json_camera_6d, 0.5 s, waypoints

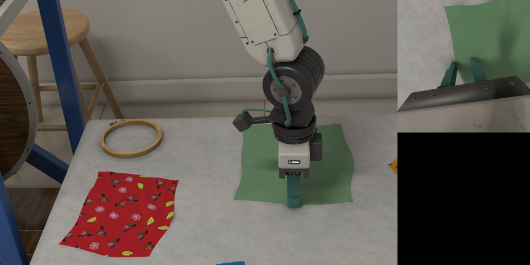R 161 101 1093, 8 82 56, 11 -57 82, 33. Camera 1251, -8 -83 -56
{"arm": {"position": [0.161, 0.101, 1.093], "rotation": [-0.991, 0.003, 0.133, 0.108, -0.566, 0.818], "gripper": 0.033}}

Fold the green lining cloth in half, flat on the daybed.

{"arm": {"position": [0.161, 0.104, 1.094], "rotation": [-0.991, 0.003, 0.132, 0.108, -0.566, 0.818], "gripper": 0.023}}
